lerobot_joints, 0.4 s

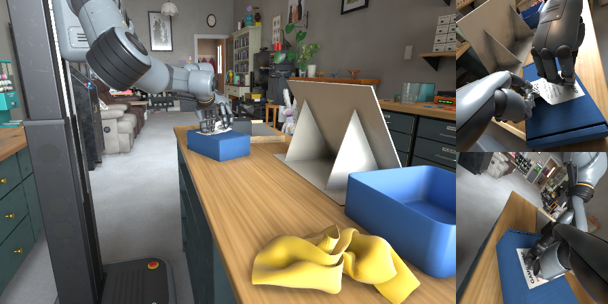R joints 13 56 -56 131 46 -38 -9, 372 -28 891, 6 18 -98, 28 94 19, 0, tips 15 47 121, 24 51 125, 6 50 124, -13 52 121. L joints 23 51 -55 124 45 -54 15, 432 49 898, -12 -4 -99, -60 80 4, 23, tips 25 -68 107, 29 -109 122, 6 -106 125, -13 -40 66. Torso joints 747. Base. Camera 194 -1040 1096, 25 93 -27, 97 -26 -1
{"right_j1.pos": 12.8, "right_j2.pos": 56.0, "right_j3.pos": -56.4, "right_j4.pos": 130.6, "right_j5.pos": 45.6, "right_j6.pos": -38.4, "right_j7.pos": -9.4, "right_grip.pos": 0, "right_thumb_x.pos": 15.3, "right_thumb_y.pos": 46.5, "right_thumb_z.pos": 121.0, "right_index_x.pos": 23.8, "right_index_y.pos": 50.8, "right_index_z.pos": 124.6, "right_middle_x.pos": 5.6, "right_middle_y.pos": 50.2, "right_middle_z.pos": 123.7, "right_ring_x.pos": -13.0, "right_ring_y.pos": 51.8, "right_ring_z.pos": 120.9, "left_j1.pos": 22.7, "left_j2.pos": 51.4, "left_j3.pos": -55.0, "left_j4.pos": 123.5, "left_j5.pos": 44.6, "left_j6.pos": -53.9, "left_j7.pos": 15.4, "left_grip.pos": 24, "left_thumb_x.pos": 25.3, "left_thumb_y.pos": -68.1, "left_thumb_z.pos": 107.4, "left_index_x.pos": 29.3, "left_index_y.pos": -108.6, "left_index_z.pos": 122.4, "left_middle_x.pos": 5.6, "left_middle_y.pos": -106.2, "left_middle_z.pos": 125.2, "left_ring_x.pos": -13.1, "left_ring_y.pos": -40.4, "left_ring_z.pos": 66.4, "t1.pos": 746.9, "forward.pos": 0.0, "left.pos": 0.0, "turn_left.pos": 0.0}

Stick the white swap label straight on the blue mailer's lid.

{"right_j1.pos": 12.8, "right_j2.pos": 55.8, "right_j3.pos": -56.7, "right_j4.pos": 130.1, "right_j5.pos": 45.7, "right_j6.pos": -38.5, "right_j7.pos": -9.5, "right_grip.pos": 0, "right_thumb_x.pos": 23.0, "right_thumb_y.pos": 78.4, "right_thumb_z.pos": 101.2, "right_index_x.pos": 21.8, "right_index_y.pos": 28.0, "right_index_z.pos": 111.6, "right_middle_x.pos": 5.6, "right_middle_y.pos": 39.4, "right_middle_z.pos": 117.2, "right_ring_x.pos": -13.5, "right_ring_y.pos": 52.2, "right_ring_z.pos": 120.9, "left_j1.pos": 24.0, "left_j2.pos": 50.9, "left_j3.pos": -55.3, "left_j4.pos": 123.0, "left_j5.pos": 45.5, "left_j6.pos": -56.3, "left_j7.pos": 15.8, "left_grip.pos": 13, "left_thumb_x.pos": 25.9, "left_thumb_y.pos": -71.4, "left_thumb_z.pos": 104.2, "left_index_x.pos": 28.7, "left_index_y.pos": -102.3, "left_index_z.pos": 125.7, "left_middle_x.pos": 5.6, "left_middle_y.pos": -101.5, "left_middle_z.pos": 124.8, "left_ring_x.pos": -13.2, "left_ring_y.pos": -40.4, "left_ring_z.pos": 66.5, "t1.pos": 746.5, "forward.pos": 0.0, "left.pos": 0.0, "turn_left.pos": 0.0}
